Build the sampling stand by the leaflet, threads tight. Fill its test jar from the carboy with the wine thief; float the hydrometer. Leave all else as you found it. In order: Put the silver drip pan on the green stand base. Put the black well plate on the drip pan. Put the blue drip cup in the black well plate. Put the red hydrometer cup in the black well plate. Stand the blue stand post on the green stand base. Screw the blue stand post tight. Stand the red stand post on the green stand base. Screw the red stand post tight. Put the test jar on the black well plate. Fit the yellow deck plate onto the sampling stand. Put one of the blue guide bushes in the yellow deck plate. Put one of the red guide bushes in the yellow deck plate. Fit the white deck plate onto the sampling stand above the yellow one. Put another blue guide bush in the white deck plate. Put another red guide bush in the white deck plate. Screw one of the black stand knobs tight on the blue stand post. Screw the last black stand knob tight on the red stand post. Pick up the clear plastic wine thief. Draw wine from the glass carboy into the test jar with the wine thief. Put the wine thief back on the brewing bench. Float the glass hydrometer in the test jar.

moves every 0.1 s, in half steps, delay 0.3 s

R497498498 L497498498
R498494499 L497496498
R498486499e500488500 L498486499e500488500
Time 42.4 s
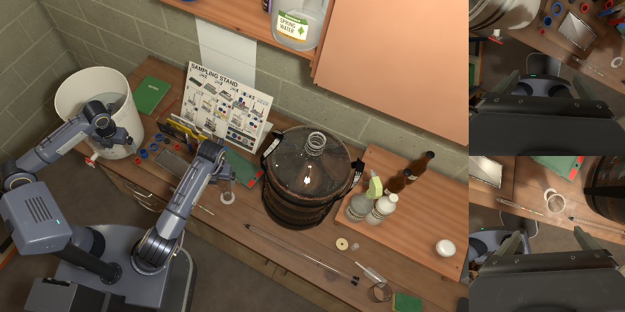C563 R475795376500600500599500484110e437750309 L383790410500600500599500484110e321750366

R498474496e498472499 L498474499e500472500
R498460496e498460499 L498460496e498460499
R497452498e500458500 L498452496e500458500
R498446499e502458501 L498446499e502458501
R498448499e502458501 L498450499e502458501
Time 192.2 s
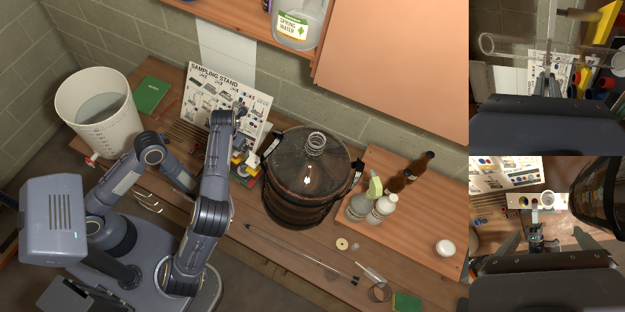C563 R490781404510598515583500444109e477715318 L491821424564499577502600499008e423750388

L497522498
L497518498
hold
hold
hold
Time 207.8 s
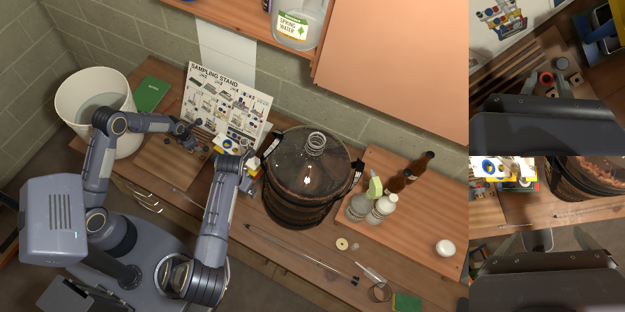C563 R495776363510598514582500443109e473712278 L448857451532594512535500406034e389744411

hold
L500470496
L501438491
L507418474500510500500
L515408457500518500500
L525408449500522500500
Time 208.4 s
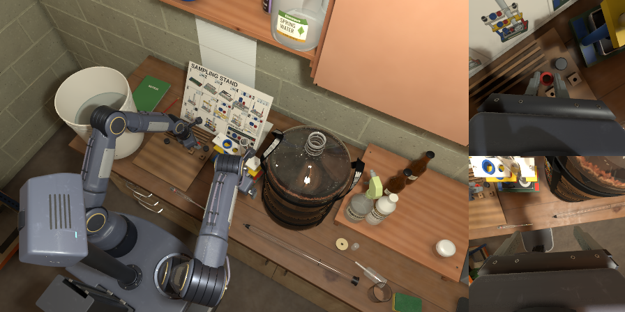C563 R495776363510598514582500443109e473712278 L449853451532594512535500406028e389742410

L532416449500522500500
L548420450500522500500
L559426452500520500500
L568430453500522500500
L573434456500522500500
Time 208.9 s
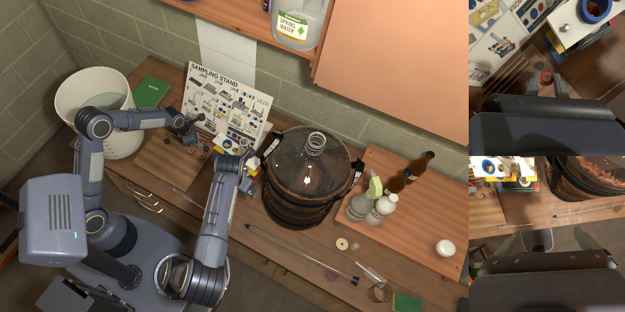C563 R495776363510598514582500443109e473712278 L455830439534594507519500402028e383729400

L576440458500522500500
L579450460500522500500
L585474474501522498500
L583504489501520498500
L569524496498516499500
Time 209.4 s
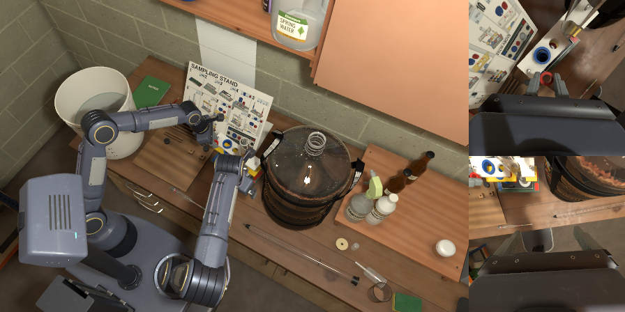C563 R495776363510598514582500443109e473712278 L475812427534594500498500400028e389727394

L540532500498508499500
L514528500
L503520499
L497512501
L497506501
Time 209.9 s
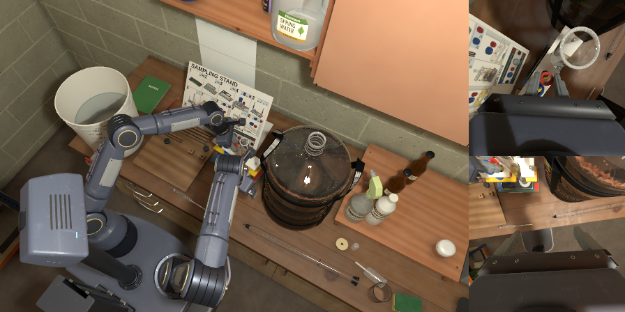C563 R495776363510598514582500443109e473712278 L493816425533594494484499401028e404737396

hold
hold
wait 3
L497502501
L497506501
L497508501
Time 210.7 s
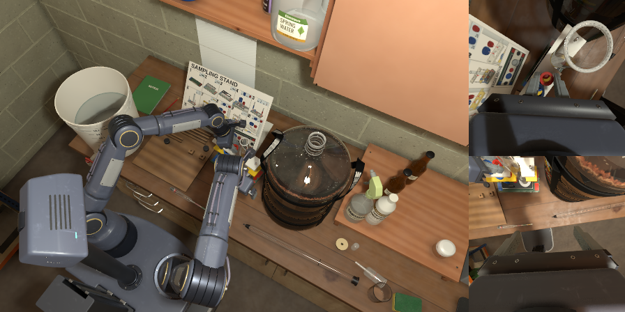C563 R495776363510598514582500443109e473712278 L493818425534594494484500401028e405739397

L498508499
L498510499
L498510499
L498510499
L497506498
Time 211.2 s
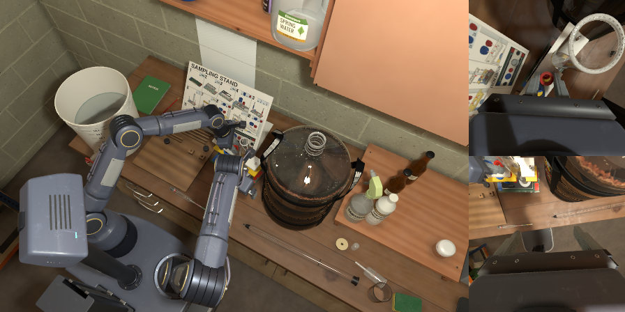C563 R495776363510598514582500443109e473712278 L493820425534594494484500401028e405740398

L497502498
hold
hold
L498498499
hold
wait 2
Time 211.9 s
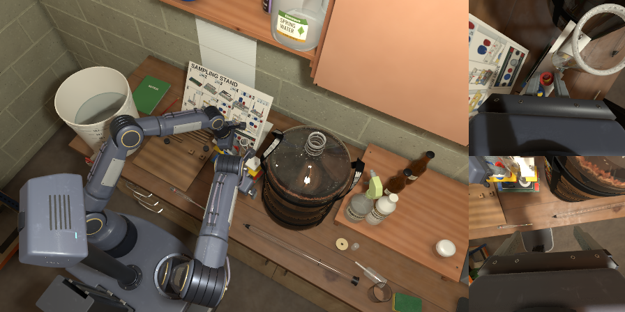C563 R495776363510598514582500443109e473712278 L493822425534594495484500401028e406740398

L497498498501500498510
hold
L498498499500500500500
hold
L497498501
L479472503500498500500
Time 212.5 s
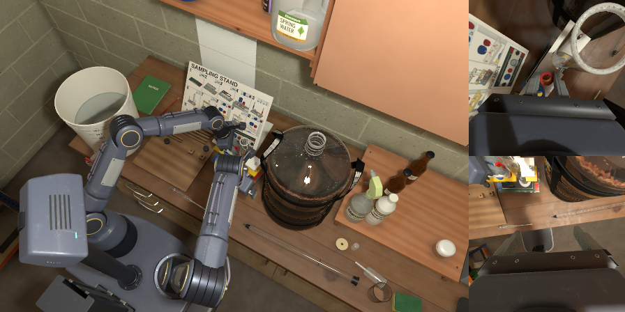C563 R495776363510598514582500443109e473712278 L493822425534594495484500401028e405740398

L456436510501494503500
L434434522502486504500
L419462531501478506500
L414504538498474506500
L416542544497472508500
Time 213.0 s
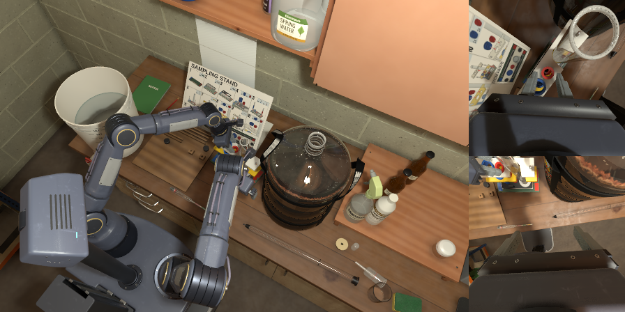C563 R495776363510598514582500443109e473712278 L489815426533594496486500401038e401736397

L423568543499472509500
L429576541500472507500
L439586537500472507500
L454592532499474509500
L468588525497476508500
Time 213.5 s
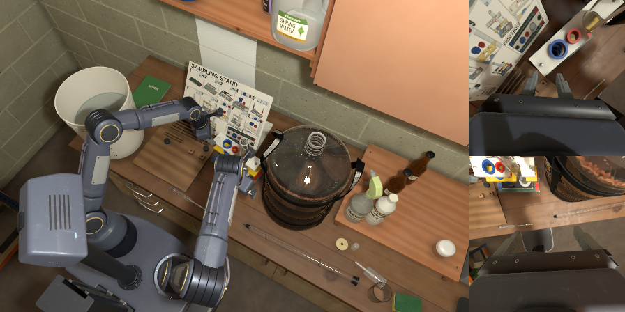C563 R495776363510598514582500443109e473712278 L467819437528596503510500401038e391730397

L479570518500480504500
L491546511501488503500
L498530503
L500516500
L500508500
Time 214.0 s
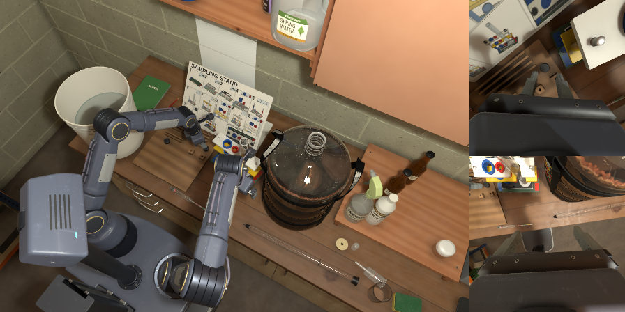C563 R495776363510598514582500443109e473712278 L456842445520598507533500406038e395737403

hold
hold
hold
hold
hold
